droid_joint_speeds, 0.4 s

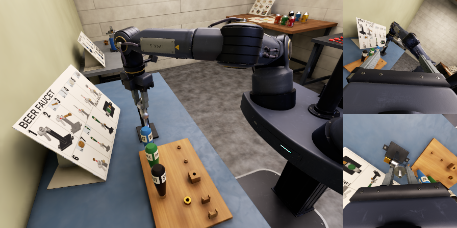R joints -35 83 -102 76 -109 -90 101, 562 -249 964, 0 0 -100, -58 81 0, 33. L joints -31 -9 -69 119 54 92 81, 321 233 1191, 32 -95 -7, -84 -31 44, 110. Torso joints 532. Base. Camera 610 324 1320, -22 -78 -59, -95 31 -7

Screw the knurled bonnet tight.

[-0.01, -0.07, 0.10, 0.00, -0.10, 0.08, -0.88, 0.56, 0.00, 0.00, 0.00, 0.00, 0.00, 0.00, 0.00, 0.00, 0.000, 0.000, 0.000, 0.000]
